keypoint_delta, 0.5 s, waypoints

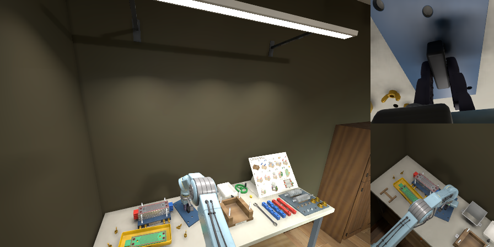R 3 745 715, 0 100 0, 82 0 57, 18. Base. Camera 773, 0 21 98, 100 0 0

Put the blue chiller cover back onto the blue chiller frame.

R497466500516500509486500490 B500500500
